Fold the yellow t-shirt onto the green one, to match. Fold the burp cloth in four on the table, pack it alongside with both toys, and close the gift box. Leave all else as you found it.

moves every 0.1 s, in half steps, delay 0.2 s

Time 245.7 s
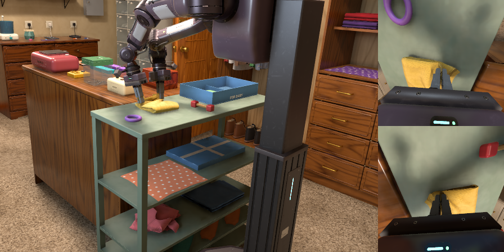C519 R473612658509596472568473432004e529517637 L453612637527596491432525569004e468511580

hold
hold
hold
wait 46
R512506492503502503500e510498516 L508502488502498504500
R518508489506500505500e522492538 L510506485505498507500
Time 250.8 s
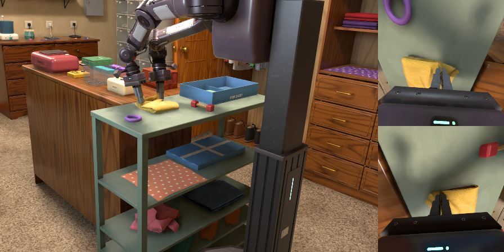C519 R473612658509596472568473431004e529517637 L452612638528596491432526569004e469512580

R519506487508500507500 L512506484508500507500
R515500489508500509510 L511502488509500508510
R507498495512498513508 L507500495512500513508
R502498501515498516522 L499500502515500516522
R497498503517500517500 L493500505517500517500
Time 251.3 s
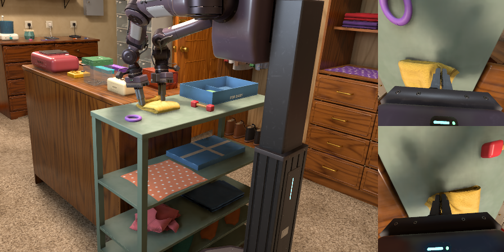C519 R475614656503597477569481430004e538515649 L454613636523597497431518570004e460509573

R492498506518500519529 L491498508518500519534
R491496508518500519500 L492494509518500519500
R491494508518500519540 L492492509520500517524
R492492506518500519500 L492492509520500517500
R495490506517500517540 L492492506517500517508
